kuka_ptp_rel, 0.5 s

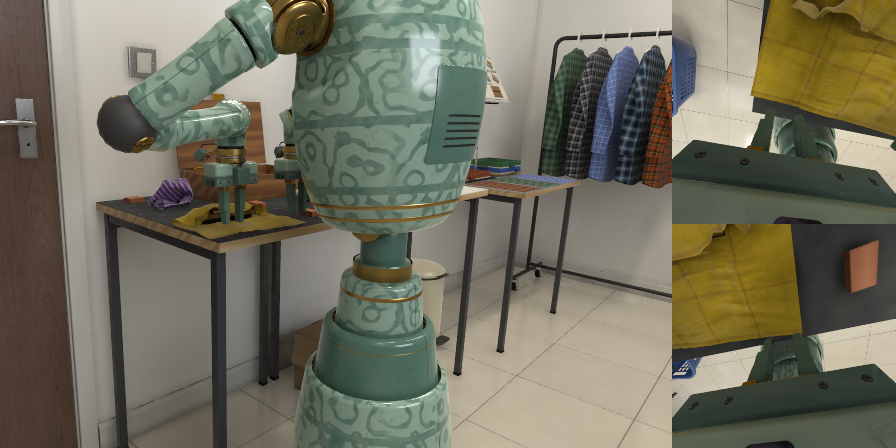R joints 60 18 -93 115 92 -111 -47, 286 -23 844, -4 0 -100, 1 -100 0, 26. L joints 41 46 -71 129 88 -116 -66, 289 172 845, -3 0 -100, 0 -100 0, 26. Torso joints 359. Base. Camera -625 868 1094, 64 -73 -22, -75 -67 4

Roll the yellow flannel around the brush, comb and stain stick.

R: PTP_REL {A1 -2.76, A2 -2.09, A3 -0.77, A4 -4.06, A5 -4.37, A6 2.20, A7 1.15}
L: PTP_REL {A1 -2.64, A2 0.76, A3 1.06, A4 -4.10, A5 -4.28, A6 4.80, A7 -8.33}
